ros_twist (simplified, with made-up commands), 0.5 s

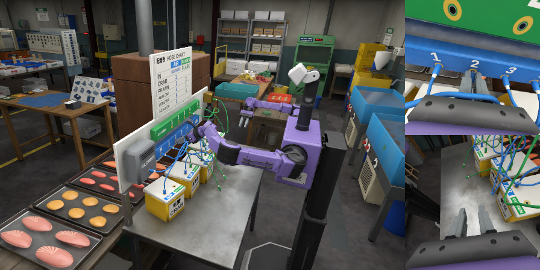R 423 -386 230, 8 76 -64, 100 -9 1, 28. L 692 90 273, 85 0 -52, 0 -100 0, 12. Base. Camera 104 1254 929, 32 -84 -43, -93 -37 3

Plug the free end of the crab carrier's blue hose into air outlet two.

right_twist: {linear: {x: 0.000, y: 0.000, z: 0.000}, angular: {x: 0.00, y: 0.00, z: 0.00}}
right_gripper: {position: 0.028}
left_twist: {linear: {x: 0.003, y: -0.001, z: -0.005}, angular: {x: 0.00, y: 0.05, z: -0.01}}
left_gripper: {position: 0.000}
cmd_vel: {linear: {x: 0.000, y: 0.000}, angular: {z: 0.000}}
